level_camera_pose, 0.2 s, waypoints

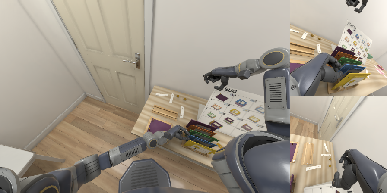R 360 375 382, 0 100 0, -54 0 84, 19, tips 17 23 106, 17 70 107, 6 44 74, -10 40 66, -21 39 60. L 253 597 175, 87 35 -35, -38 0 -93, 0, tips 15 -42 124, 23 -55 125, 6 -55 125, -10 -40 59, -21 -40 54. Base. Camera 676, 0 77 63, 100 0 0
R590594345500600500446500584019t500500500i500500500m500500500r500500500l500500500 L563649294587535465462500407000t500500500i500500500m500500500r500500500l500500500 B500500500

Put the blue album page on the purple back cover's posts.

Rt500501500l500500501 L563639294587535465462500407000t502488495i499506498m500507497r500499498l500499498
